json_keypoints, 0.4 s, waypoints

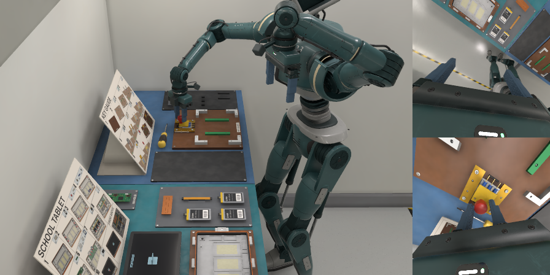R 435 -343 60, 0 0 -100, -40 92 0, 35. L 359 379 521, 0 0 -100, 0 -100 0, 110. Base. Camera 960 1428 1109, -29 -80 -53, -94 34 0
{"right": {"points": [435.0, -342.6, 179.6, 445.9, -368.1, 59.6, 423.9, -317.6, 59.6]}, "left": {"points": [359.4, 378.5, 641.3, 359.5, 313.5, 521.3, 359.5, 443.5, 521.3]}, "base": [0.0, 0.0, 0.000]}

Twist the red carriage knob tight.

{"right": {"points": [435.1, -342.8, 179.5, 439.0, -352.3, 59.5, 430.9, -333.8, 59.5]}, "left": {"points": [359.5, 378.6, 641.0, 359.5, 313.6, 521.0, 359.5, 443.6, 521.0]}, "base": [-0.1, 0.0, 0.000]}
